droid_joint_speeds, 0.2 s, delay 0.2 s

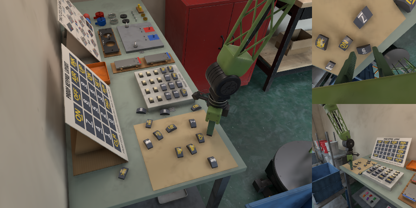R joints -7 45 115 0 20 33, 775 88 879, 0 0 -100, -43 -90 0, 46. Torso joints 708. Base. Camera 1039 675 1613, -6 -71 -70, -100 9 0

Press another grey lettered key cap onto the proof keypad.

[0.00, 0.06, 0.00, 0.00, -0.07, 0.00, 0.56, 0.000, 0.000, 0.000, 0.00]
